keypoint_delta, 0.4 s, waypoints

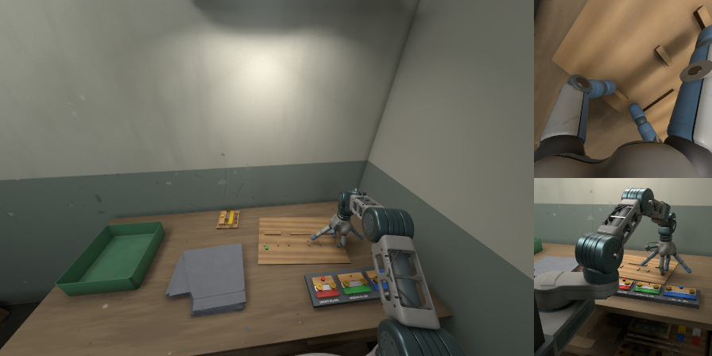R 355 743 611, 0 100 0, -1 0 100, 38, tips 0 -29 158, 124 0 138, 0 28 157, -124 0 138. Base. Camera 770, 0 52 85, 100 0 0

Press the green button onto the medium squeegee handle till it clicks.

R501500543505500506495499497t500504500i500500500m500500500r500500500 B500500500
